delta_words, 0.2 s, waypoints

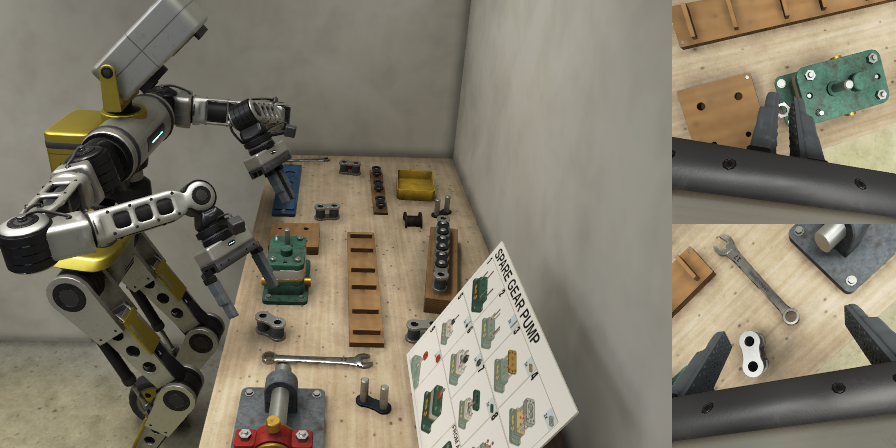R -141 693 1016, 50 81 -32, -53 0 -85, 110. L -99 656 1374, 46 85 -24, -46 0 -89, 12. Base. Camera 826, 1 47 88, 100 -2 0

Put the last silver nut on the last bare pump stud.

R right 0 tipaway 0 open 1 L left 10 down 2 near 33 cw 2 close 12 B500500500
